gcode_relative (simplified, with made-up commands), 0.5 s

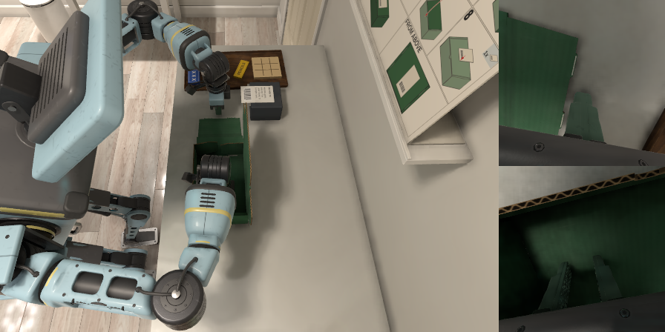R 477 -40 15, 0 0 -100, 3 100 0, 30. L 485 308 21, 0 0 -100, 2 100 0, 0. Base. Camera 507 -408 898, 7 48 -87, 100 -9 3

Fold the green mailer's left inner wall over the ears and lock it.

T2 G91 G1 X0.6 Y-8.3 Z-9.6 A0.0 B0.0 C0.0 S0.4
